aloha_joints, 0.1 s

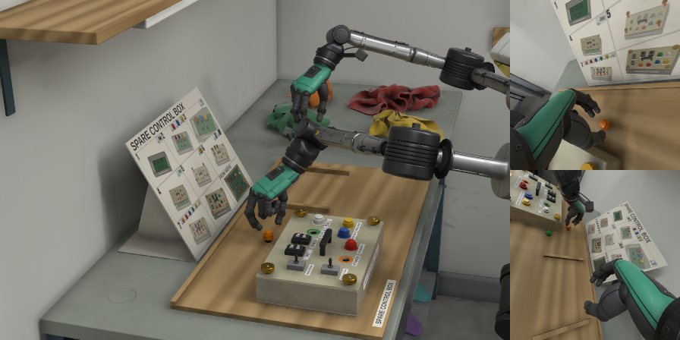R joints 109 39 -78 62 107 -76 -35, 662 -198 185, 0 -1 -100, 54 84 -1, 37, tips 15 21 124, 23 72 125, 6 73 125, -10 40 66, -21 39 60. L joints 118 24 -114 76 70 -78 95, 672 153 63, 0 0 -100, -77 -64 0, 33, tips 15 -22 125, 24 -71 125, 7 -71 126, -10 -40 66, -22 -39 60. Torso joints 170. Base. Camera 162 1782 898, 29 -88 -38, -95 -31 -2
[2.065, 0.421, -1.983, 1.335, 1.229, -1.364, 1.661, 0.35, 0.015, -0.022, 0.125, 0.024, -0.071, 0.125, 0.007, -0.071, 0.126, -0.010, -0.040, 0.066, -0.022, -0.039, 0.060, 1.899, 0.689, -1.361, 1.075, 1.870, -1.323, -0.606, 0.38, 0.015, 0.021, 0.124, 0.023, 0.072, 0.125, 0.006, 0.073, 0.125, -0.010, 0.040, 0.066, -0.021, 0.039, 0.060, 0.170, 0.000, 0.000, 0.000]

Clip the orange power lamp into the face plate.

[2.056, 0.416, -1.996, 1.335, 1.225, -1.351, 1.673, 0.35, 0.015, -0.022, 0.125, 0.023, -0.071, 0.125, 0.007, -0.071, 0.126, -0.010, -0.040, 0.066, -0.021, -0.039, 0.060, 1.898, 0.688, -1.361, 1.074, 1.870, -1.322, -0.607, 0.38, 0.015, 0.021, 0.124, 0.023, 0.073, 0.125, 0.006, 0.073, 0.125, -0.010, 0.040, 0.066, -0.021, 0.039, 0.059, 0.170, 0.000, 0.000, 0.000]
